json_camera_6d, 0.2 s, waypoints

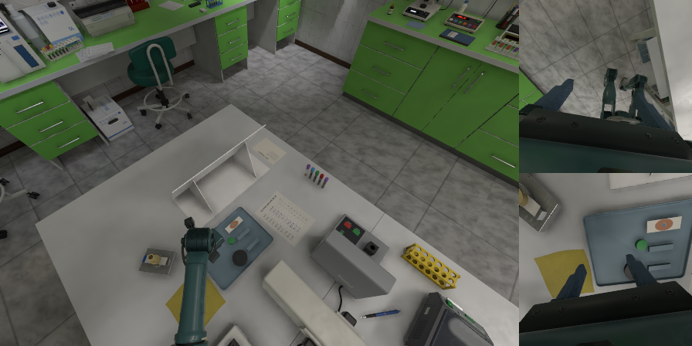R -167 271 726, -7 49 87, 64 -65 42, 72. L -942 319 434, -1 55 84, 99 -8 6, 110. Base. Camera 860, 1 -55 -84
{"right": {"position": [-0.167, 0.271, 0.726], "rotation": [-0.765, -0.587, 0.264, 0.639, -0.645, 0.418], "gripper": 0.072}, "left": {"position": [-0.942, 0.319, 0.434], "rotation": [-0.105, -0.832, 0.545, 0.994, -0.083, 0.065], "gripper": 0.110}, "base": [0.000, 0.000, 0.000]}

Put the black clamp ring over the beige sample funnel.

{"right": {"position": [-0.113, 0.277, 0.745], "rotation": [-0.918, -0.352, 0.181, 0.394, -0.771, 0.500], "gripper": 0.072}, "left": {"position": [-0.942, 0.319, 0.433], "rotation": [-0.104, -0.831, 0.546, 0.994, -0.082, 0.065], "gripper": 0.110}, "base": [0.000, 0.000, 0.000]}
